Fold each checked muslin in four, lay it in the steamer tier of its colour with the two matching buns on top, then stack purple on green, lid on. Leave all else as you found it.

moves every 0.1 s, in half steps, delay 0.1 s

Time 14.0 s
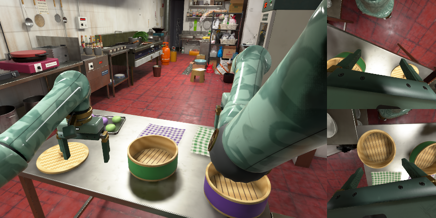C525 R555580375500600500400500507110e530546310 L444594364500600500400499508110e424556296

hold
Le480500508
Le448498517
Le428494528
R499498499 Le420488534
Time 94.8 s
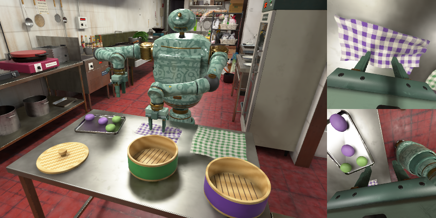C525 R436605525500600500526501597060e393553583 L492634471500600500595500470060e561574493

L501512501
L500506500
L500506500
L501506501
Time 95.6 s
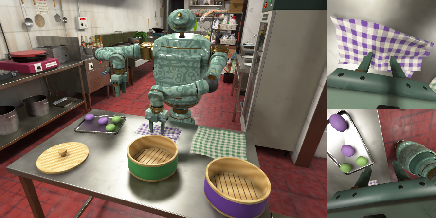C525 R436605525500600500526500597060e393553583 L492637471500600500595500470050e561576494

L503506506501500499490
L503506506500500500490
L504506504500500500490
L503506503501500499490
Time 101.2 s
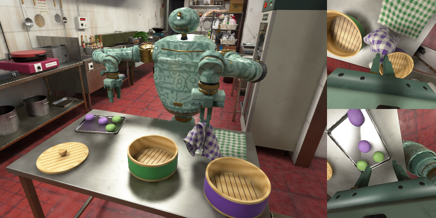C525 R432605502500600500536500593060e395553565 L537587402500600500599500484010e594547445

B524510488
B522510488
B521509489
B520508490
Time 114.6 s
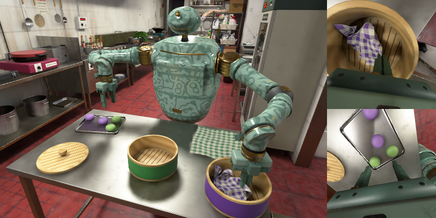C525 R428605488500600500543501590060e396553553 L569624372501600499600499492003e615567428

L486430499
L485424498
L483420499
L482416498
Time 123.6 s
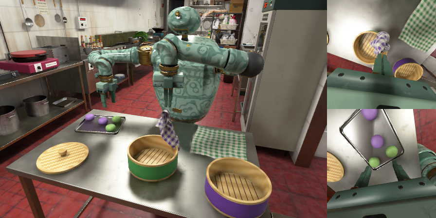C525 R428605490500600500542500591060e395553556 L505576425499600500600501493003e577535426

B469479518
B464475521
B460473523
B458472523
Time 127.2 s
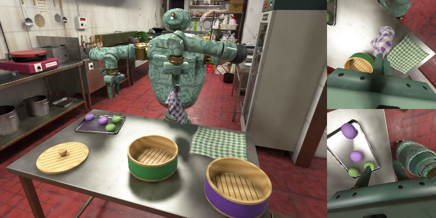C525 R427605521500600500527500596060e385553580 L514576468499600500600501509003e584535480

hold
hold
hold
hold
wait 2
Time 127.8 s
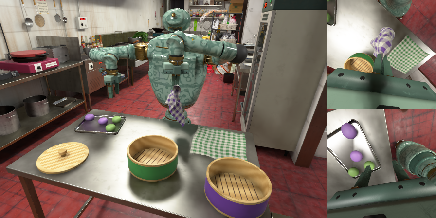C525 R427605521500600500527500596060e385553580 L514576468499600500600501509003e584535480

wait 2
R504498499499500499510
R522496491495504491500 L500496500500494500500
R542494481490510482500 L499494499500486500500
R559492473484512477500 L497492497500482500500
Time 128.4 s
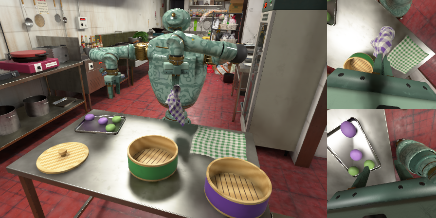C525 R430605519504600497529502596070e385554579 L514576468499600500599501512003e584534480

R568490468483514472500 L496492496500480500500
R571488465482516471500 L496492496500480500500
R571486465482516471500 L496492496500480500500
R572486467480514469500 L496490496500480500500
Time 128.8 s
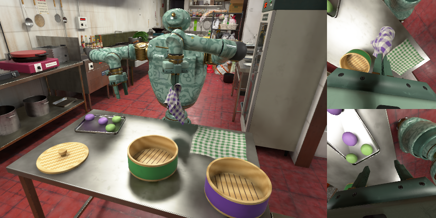C525 R445603512523596483540506591070e385556576 L513574467499600500596501526003e583531481

R571486465480514469500 L497490497500478500500
R571486465480516469500 L496492498500478500500
R571486465482516471500 L494492497500480500500
R571486465480516469500 L496490496500480500500
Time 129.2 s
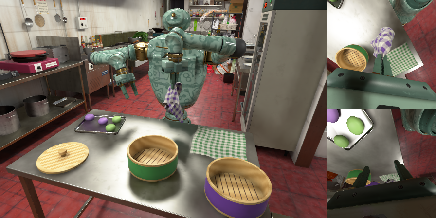C525 R460600505540585467552508585070e386560573 L512573466499600500591500542003e582528482

R570486467480514469500 L497490497500478500500
R568484468482514471500 L497492497500480500500
R568484465482516471500 L496492496500480500500
R568484465480516469500 L496492496500478500500
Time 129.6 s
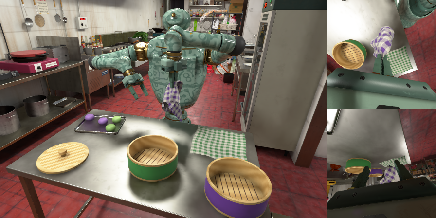C525 R476597497553570452563506578070e389568567 L511571465500600500583500555003e581525482

R565484468480514469500 L497490497500480500500
R558486472484514474500 L497492497499482499500e493496501
R549488477486512478500 L497494497499486499500
R528494486491506487500 L499496499500492500500
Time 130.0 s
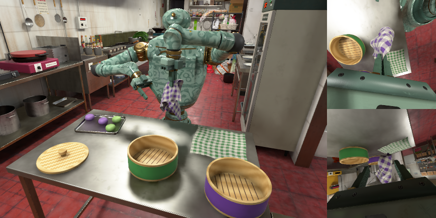C525 R488594491559553440571502571070e394577562 L510569464500600500575500566003e580524483

R510496496
R501498501
hold
hold
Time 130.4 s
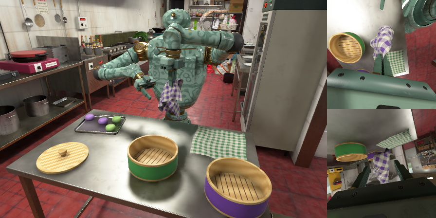C525 R491593489561547436572500569070e396581561 L510569464500600500573500569003e579523483

hold
hold
hold
hold
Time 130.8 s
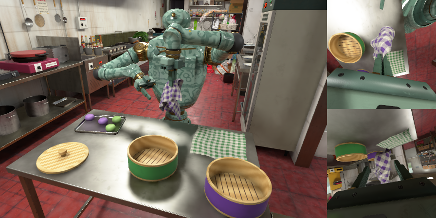C525 R491593489561547436572500569070e396581561 L510569464500600500573500568003e579523483

hold
hold
hold
R506502495506506495508
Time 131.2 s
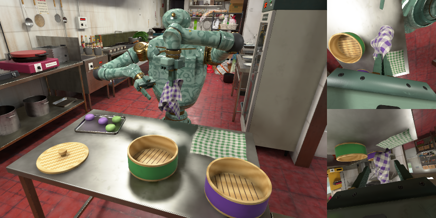C525 R491593489561547436572500569070e396581561 L510569464500600500573500568003e579523483

R512504489512510486500
R515506484516514482500
R516506482518514481500
R516506482518514478500
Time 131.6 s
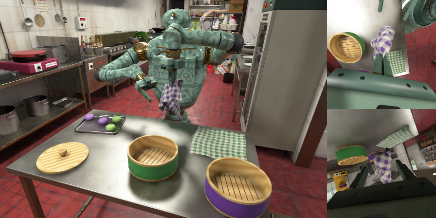C525 R494594487560547436577486562078e400585557 L510569464500600500573500568003e579523483

R516508482517514480500
R518510481513512485500
R519512480510508491500
R521512478
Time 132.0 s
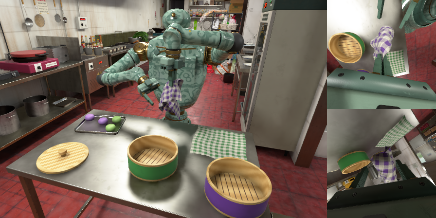C525 R498596482561547436579469552078e405590554 L510569464500600500573500568003e579523483

R522514477501502499500
R521516478
R518514481
R510506491
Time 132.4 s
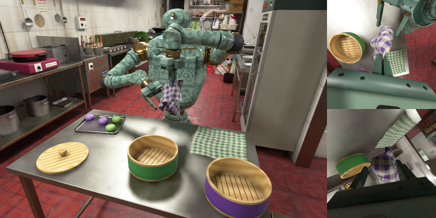C525 R502600477560547436580467550078e410593550 L510569464500600500573500568003e579523483

hold
hold
R500500500500500500460
R500500500500500500460
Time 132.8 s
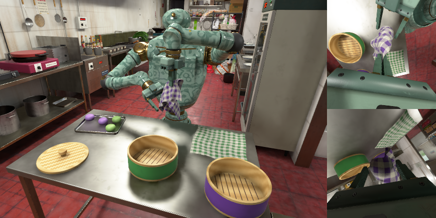C525 R503600476560547436580467551076e410593550 L510569464500600500573500568003e579523483

R501498501500500500460
R501498501500500500490
R501498501500500500490
R500500500500500500490
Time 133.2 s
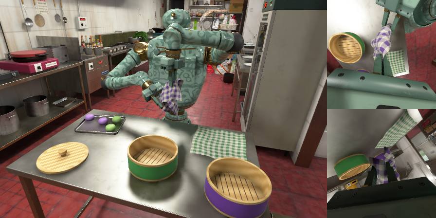C525 R503600476560547436580467550027e410593549 L510569464500600500573500568003e579523483

R500500500500500500493
R499500501500500500495
R500498503
hold
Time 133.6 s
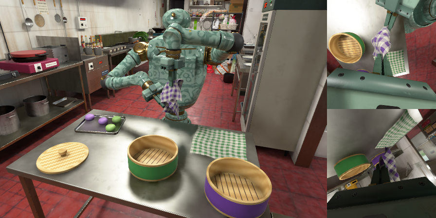C525 R503601476560547436580467550003e410593550 L510569464500600500573500568003e579523483

hold
hold
hold
hold
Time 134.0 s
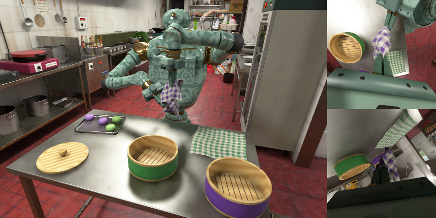C525 R503600476560547436580467550003e410593550 L510569464500600500573500568003e579523483

hold
hold
hold
hold
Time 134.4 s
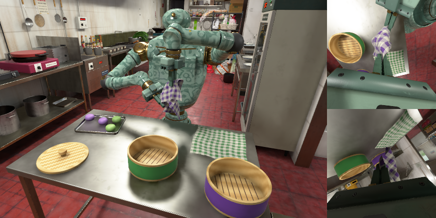C525 R503600476560547436580467550003e410593549 L510569464500600500573500568003e579523483

hold
hold
hold
hold
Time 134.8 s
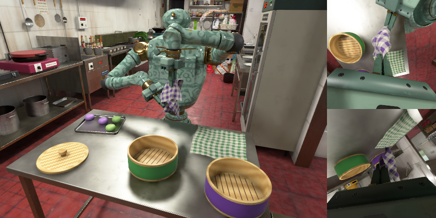C525 R503600476560547436580467550003e410593549 L510569464500600500573500568003e579523483

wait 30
R494486503501498504500 L500504500498510504500
R490474504502498509500 L501508499498522510500
R486466505504498510500 L503510497498530513500
R484464506505498512500e483450481 L502508496496532514500
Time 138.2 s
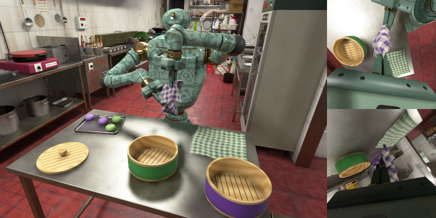C525 R501596477559551437581470551003e408588547 L510571464494600499582505557003e583527482

R484462506505498512500 L502508496496532514500
R484462506507496510500 L503510497498532513500
R484462506507496510500 L503512497498532513500
R483462505505498512500 L500510497496532514500
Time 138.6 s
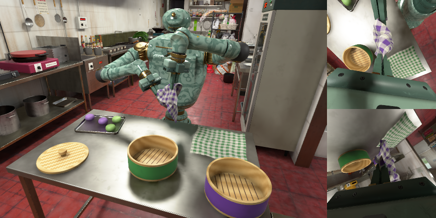C525 R497588478556559441582474552003e405577543 L511573463484599500592515536003e588535480

R481460506505498512500 L500510497496534514500
R483460508506498513500 L503510497496534514540
R484462506506498513500 L503508500499532514540
R484462506505496512500 L503508500499532514539
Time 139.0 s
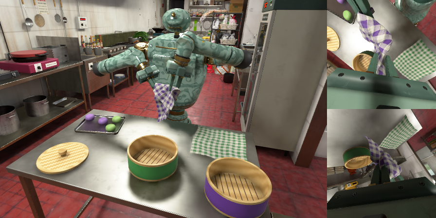C525 R493580479550566444583480552003e404566540 L511575462474597503596525511043e592542480

R483462505505496512500 L501510499496534514500e513542499
R483464505505498512500 L501508499496534514500
R487468506507498510500 L503506500496532514500
R488470505508498512500 L503504500496532514500
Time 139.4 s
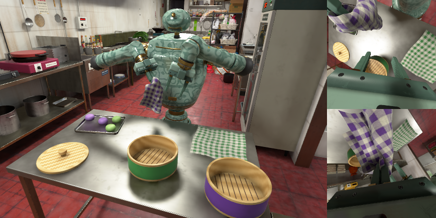C525 R490572480546572448583485553003e403557539 L511577461465594508593535486059e595550480

R490474504511498515500 L504502502494530514500
R491476502513500518500 L506500500491530517500
R494480503515500519500 L511500503491530517500
R494480503515500519500 L517500506489530515500
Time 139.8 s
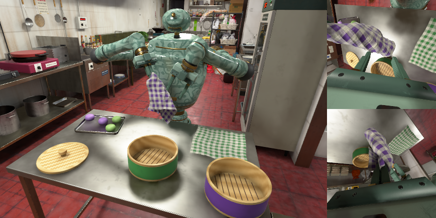C525 R488567481536582456585491552003e406546535 L513577461457590512582544463059e598556481

R496480504515500516500 L517502506481526512500
R496480504515500513500 L517504506474520510500
R493480504516500512500 L519504507471516507500
R493478504518500514500 L522506507470516506500e530528516
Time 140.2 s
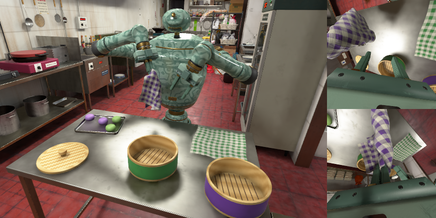C525 R486563481527590466585494552003e410536533 L517578463452588503571541443059e604561484

R493474504518502514500 L525508510470518508500
R493474504515502513500 L526508511470518508500
R493474504515500513500 L525508510471516507500
R493474504516500512500 L524508511471516507500
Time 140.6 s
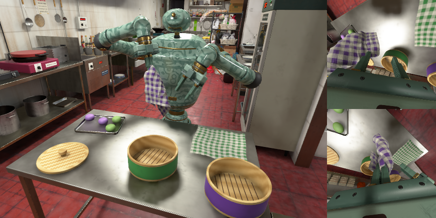C525 R485558482517596477586497550003e416526531 L522580464447584490560529426059e613568488

R493474504516500512500 L525508513470518508500
R493474504518500514500 L526506511469518507500
R493472504518502514500 L525506510470516506500
R490472504516502512500 L524506511471516507500
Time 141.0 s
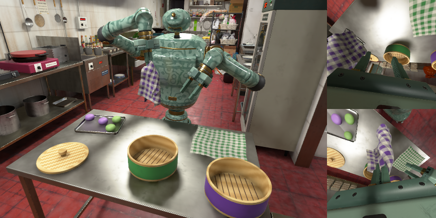C525 R483552482507599491587498550003e423517530 L528582467441578478549513414059e622574496

R491476505514500512500 L524506511474516507500e538528541
R493480504512500511500 L519506509477514507500
R497486503508500506500 L511502506486508505500
R500494500503500503500
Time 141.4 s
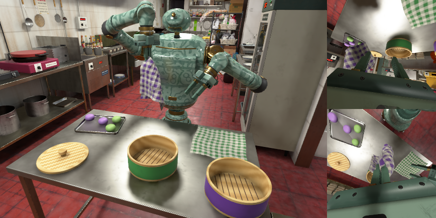C525 R482548483500600499587500549003e428512530 L532583468435570472540500408059e628578503

L499500501
R499500501
hold
hold
